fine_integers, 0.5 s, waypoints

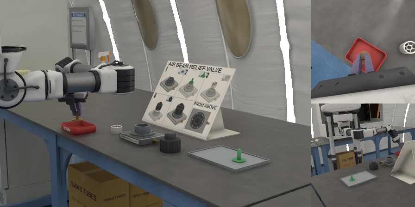R 520 530 81, 23 45 -86, 89 -46 0, 11. Base. Camera 231 -1321 464, 31 93 -18, 95 -32 0
52025,53023,8101,-23923,-14482,-6423,1058,0,0,0

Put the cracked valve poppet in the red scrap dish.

52025,53023,4701,-24041,-14286,-6501,40,-48,-36,-1
